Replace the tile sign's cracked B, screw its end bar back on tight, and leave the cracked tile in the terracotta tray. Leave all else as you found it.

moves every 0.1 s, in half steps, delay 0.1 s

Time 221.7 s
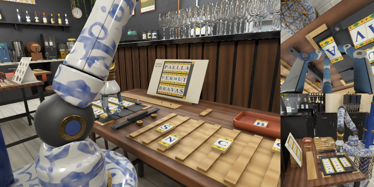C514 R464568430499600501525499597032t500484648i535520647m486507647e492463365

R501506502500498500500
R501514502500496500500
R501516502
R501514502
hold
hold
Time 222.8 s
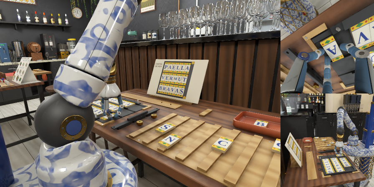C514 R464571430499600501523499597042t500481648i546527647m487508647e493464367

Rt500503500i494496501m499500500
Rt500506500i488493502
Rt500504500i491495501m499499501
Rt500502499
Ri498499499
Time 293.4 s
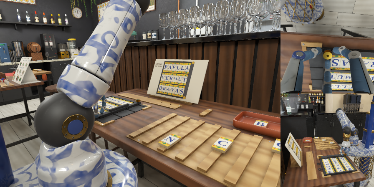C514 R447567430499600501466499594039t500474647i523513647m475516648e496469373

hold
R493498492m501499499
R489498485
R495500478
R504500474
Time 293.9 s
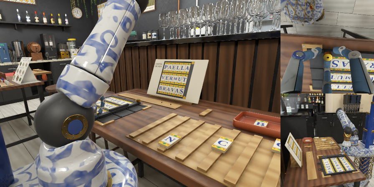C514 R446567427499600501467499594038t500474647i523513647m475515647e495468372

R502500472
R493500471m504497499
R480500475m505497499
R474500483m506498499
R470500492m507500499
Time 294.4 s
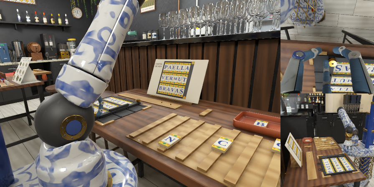C514 R443567421499600501467499594037t500474647i523513647m475510647e493465368

R470500503e491506519
R476500516m504503500
R485502526m502505500
R497502532m500507501
R509500535m497510502
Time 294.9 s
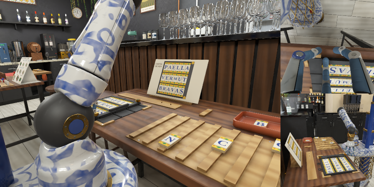C514 R438567423499600501467499594031t500474647i523513647m483505644e491466372

R521502529m494511504
R527502519m490510504
R530502508m487508505
R530502497m488506504
R525502486m491501502
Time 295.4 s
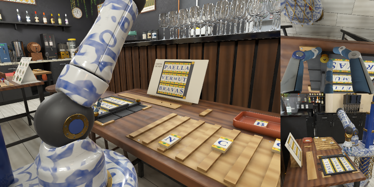C514 R443567428499600501466499594039t500474647i523513647m479521647e493468374

R514500479m496499500
R502500474m500493499
R496500472m504494499e500492487
R482500474m506492498e496496495
R474500483m508494498
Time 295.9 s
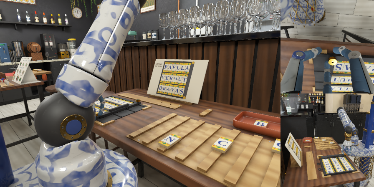C514 R445567422499600501467498594041t500474647i523513647m471517648e495466369

R469500493m510495497
R470498503m510498497
R476498516m508500498
R485500526m506505500
R497502532m501505501
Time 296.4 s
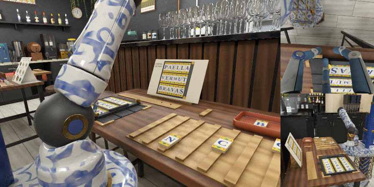C514 R439567422499600501467499594032t500474647i523513647m481505644e491466371

R508502533m498508502
R519502528m494510503
R527502519m490510505
R531502507m487508506
R530502497m486507505
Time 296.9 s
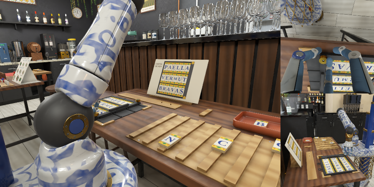C514 R442567428499600501466498594032t500474647i523513647m488516644e492468374

R525502486m488502503
R516502478m492498501
R504500474m497497500
R494500473m499494500e500492487
R482500476m501492499
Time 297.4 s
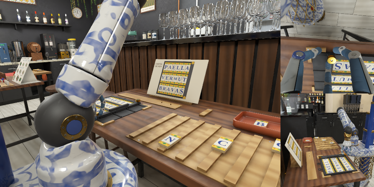C514 R446567424499600501467498594042t500474647i523513647m471520648e494466370

R473500481m505492499
R470500490m509494498
R471498503m510495497
R476500516m511501498
R483502526m509505499
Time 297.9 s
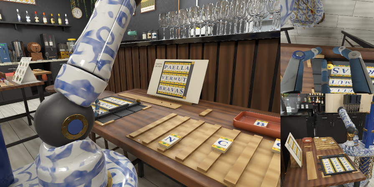C514 R439567421499600501467499594035t500474647i523513647m475503645e491465371

R495502533m506509501
R508502533m501511502
R519502528m494511504
R527502521m490511504
R539502517m486508505
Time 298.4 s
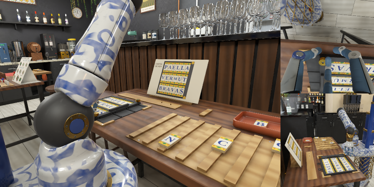C514 R440567428499600501466499594029t500474647i523513647m490512643e491467374

R542502514m485508505e525510494
R530502508m488503503
R511500503m496496501
Rm501493499
Rm503494499
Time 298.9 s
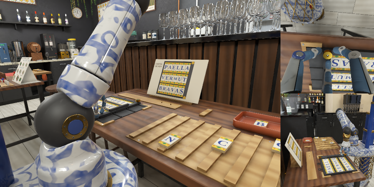C514 R447567430499600501466499594040t500474647i523513647m474518648e495469373

R499500498
R493500492
R489500485
R496500480
R505500475
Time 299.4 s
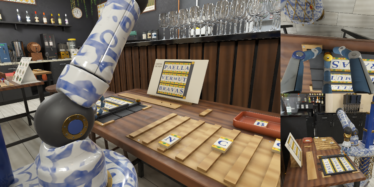C514 R446567427499600501467499594038t500474647i523513647m475515647e495468372

R502500472m503498499
R493500471
R480500477m506497498
R474498483
R470498492m507500498
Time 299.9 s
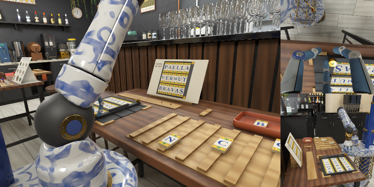C514 R444567421499600501467498594038t500474647i523513647m473511647e494465369

R470500503m506502499
R476502516
R485502526
R499502532m500507502
R510502532m497510503
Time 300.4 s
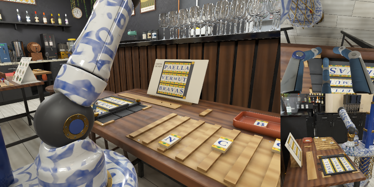C514 R438567423499600501467499594030t500474647i523513647m484506643e490466372

R519502528m493512504e517516514
R527502521m489510505
R537502518m487508505
R540502513m487503504
R527500506m494498501
